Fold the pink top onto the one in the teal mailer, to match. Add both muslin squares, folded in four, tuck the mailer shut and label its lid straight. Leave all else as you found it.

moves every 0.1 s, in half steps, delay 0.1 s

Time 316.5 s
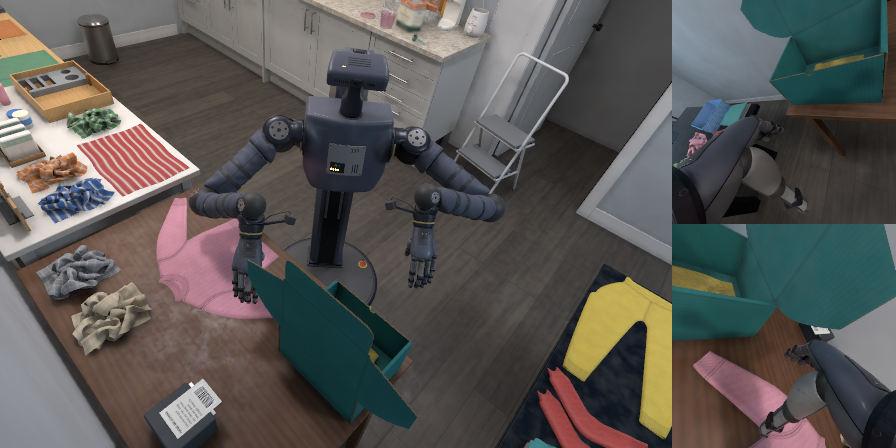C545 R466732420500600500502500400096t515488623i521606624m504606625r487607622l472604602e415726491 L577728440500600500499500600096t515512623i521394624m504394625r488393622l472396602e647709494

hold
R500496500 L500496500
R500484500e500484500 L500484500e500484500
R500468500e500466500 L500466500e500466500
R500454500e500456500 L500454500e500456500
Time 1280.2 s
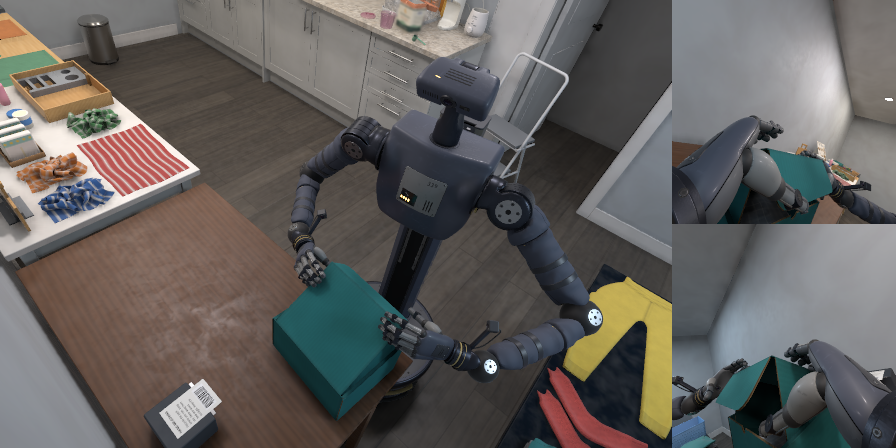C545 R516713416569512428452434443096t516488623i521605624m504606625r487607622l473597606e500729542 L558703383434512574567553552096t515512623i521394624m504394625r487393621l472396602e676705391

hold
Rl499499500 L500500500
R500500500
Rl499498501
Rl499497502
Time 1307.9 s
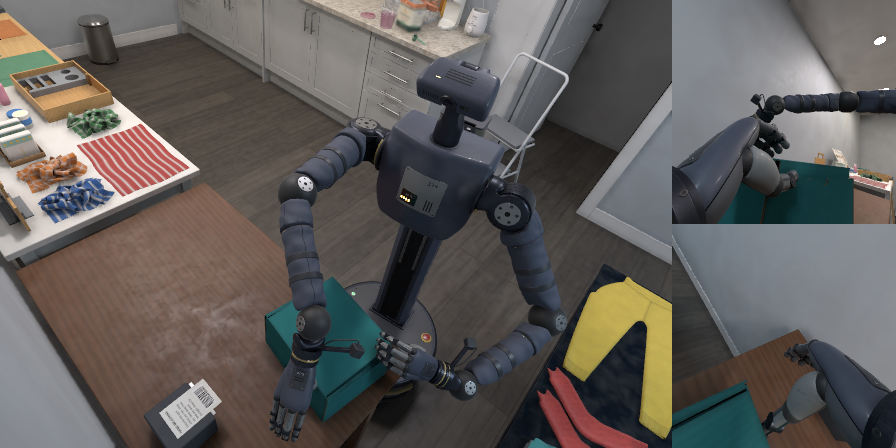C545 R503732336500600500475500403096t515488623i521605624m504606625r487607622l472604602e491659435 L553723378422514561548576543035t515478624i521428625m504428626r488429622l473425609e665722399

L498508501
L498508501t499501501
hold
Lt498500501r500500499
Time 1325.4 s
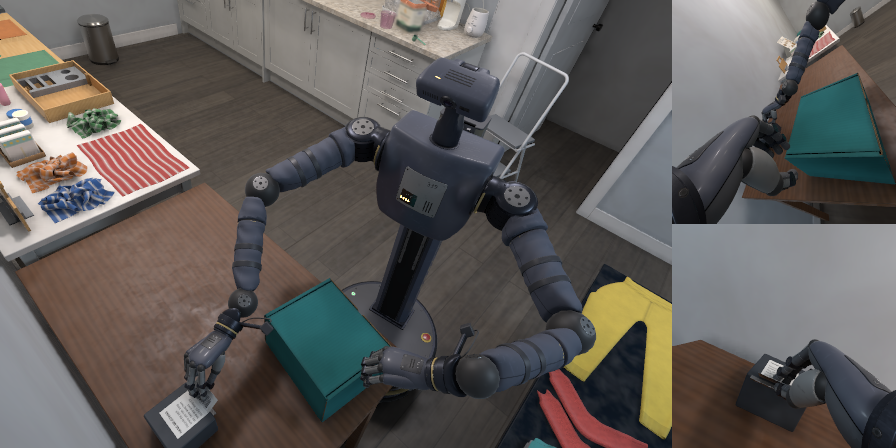C545 R446741346490579439444445438000t515540624i524551626m506553625r491540562l479540556e465685464 L544704346476597509590526465031t515476624i521430625m504430626r487429622l472428609e645681365

Rr500500497l500500498
R500496500l500500498
R498488496r499500497l500501498
R496480496
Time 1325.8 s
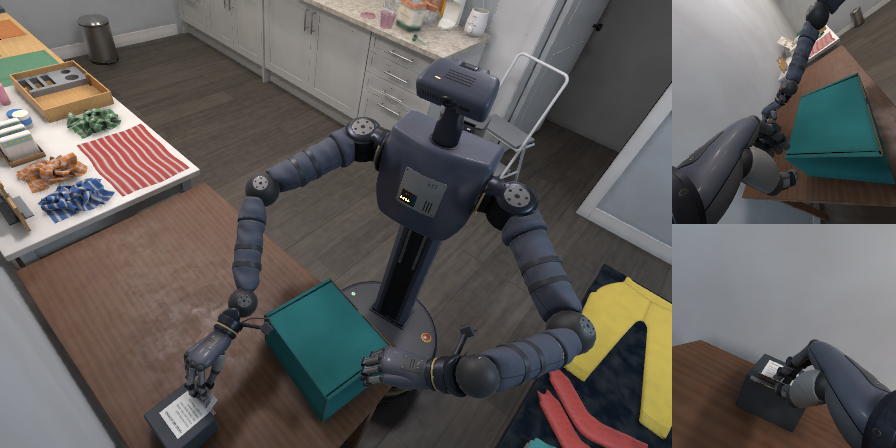C545 R446740346490579439444445438000t515541624i524551626m505552625r491540559l479540553e465684464 L544705346476597509590526465031t515476624i521430625m504430626r487429622l472428609e645681365

R496476496499500498500
R496476496m500494497r500501499l500501498e497478495
R495478494
R495480494
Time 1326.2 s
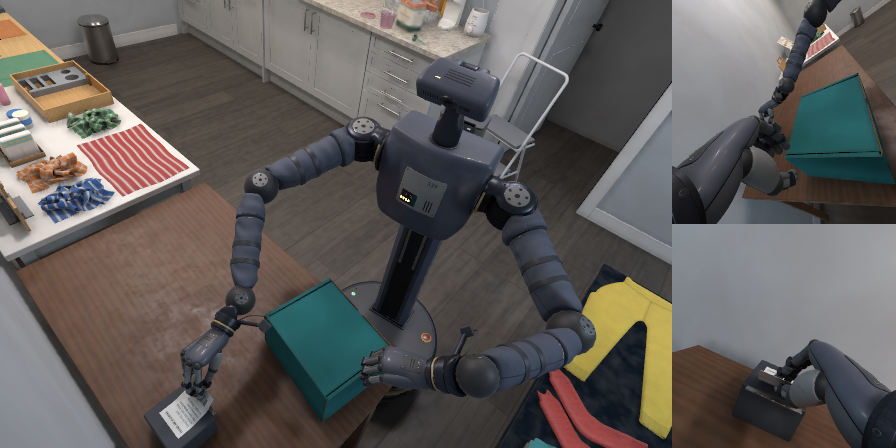C545 R445735345491579439443446438000t515541624i524551626m506552625r490540557l478541551e465681463 L544704346476597509590526465031t515476624i521430625m504430626r487429622l472428609e645681365

R496480496r500502499
R495478494
R492476493
R492476493
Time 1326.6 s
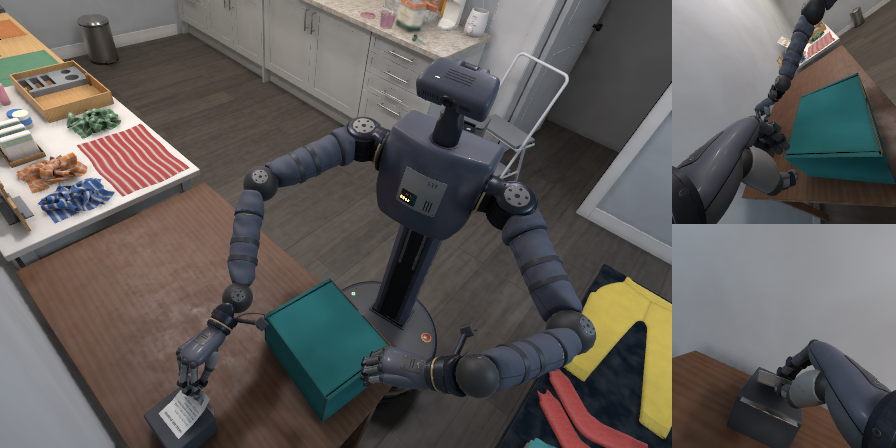C545 R443732343491579439443446438000t515541624i524551626m506552625r490542556l478541551e465678463 L544704347476597509590526465031t515476624i521430625m504430626r487429622l472428609e645681365

R492476493
R494476492
R494476492
R494476492
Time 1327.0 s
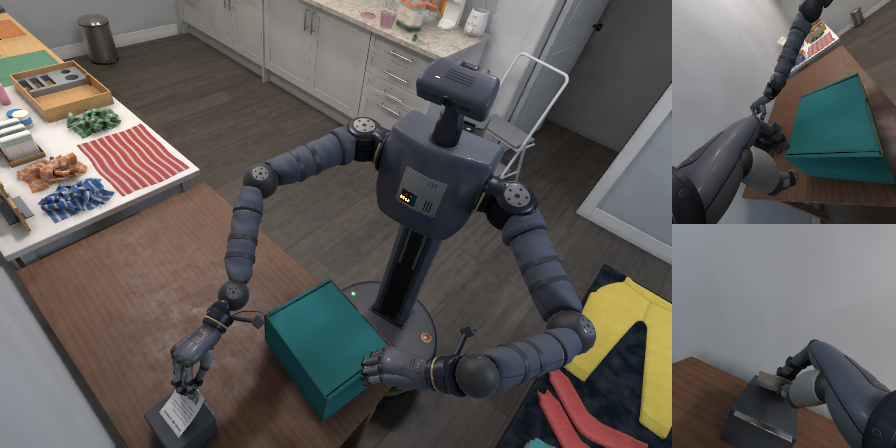C545 R442726341491579439443446438000t515541624i524551626m506552625r490542556l478541551e465674461 L544704347476597509590526465031t515476624i521430625m504430626r487429622l472428609e645681365

R492476493
R496476496
R500474500498500501500
R504474504497500504500
